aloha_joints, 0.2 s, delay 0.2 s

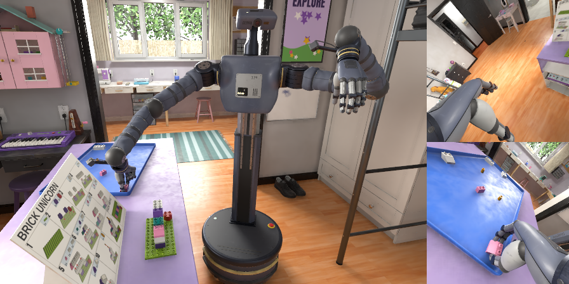R joints 58 40 -74 38 66 -103 161, 487 -501 22, 0 0 -100, -95 -30 0, 26, tips 15 28 124, 24 69 125, 7 69 125, -10 40 60, -21 40 55. L joints 80 61 -46 110 70 -98 40, 526 309 442, 0 0 -100, -100 0 0, 96, tips 15 12 123, 21 -106 124, 4 -106 125, -13 -107 122, -28 -104 102. Torso joints 775. Base. Camera 1354 74 614, -91 -18 -36, -20 98 0
[1.394, 1.059, -0.800, 1.924, 1.230, -1.710, 0.692, 1.00, 0.015, 0.012, 0.123, 0.021, -0.106, 0.124, 0.004, -0.106, 0.125, -0.013, -0.107, 0.122, -0.028, -0.104, 0.102, 1.007, 0.694, -1.283, 0.662, 1.156, -1.790, 2.802, 0.27, 0.015, 0.028, 0.124, 0.024, 0.069, 0.125, 0.007, 0.069, 0.125, -0.010, 0.040, 0.060, -0.021, 0.040, 0.055, 0.775, 0.000, 0.000, 0.000]

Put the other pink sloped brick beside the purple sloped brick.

[1.394, 1.059, -0.800, 1.925, 1.230, -1.710, 0.692, 1.00, 0.015, 0.012, 0.123, 0.021, -0.106, 0.124, 0.004, -0.106, 0.125, -0.013, -0.107, 0.122, -0.028, -0.104, 0.102, 1.013, 0.720, -1.276, 0.713, 1.159, -1.815, 2.820, 0.12, 0.017, 0.051, 0.116, 0.022, 0.057, 0.122, 0.006, 0.056, 0.120, -0.010, 0.041, 0.058, -0.021, 0.041, 0.052, 0.775, 0.000, 0.000, 0.000]
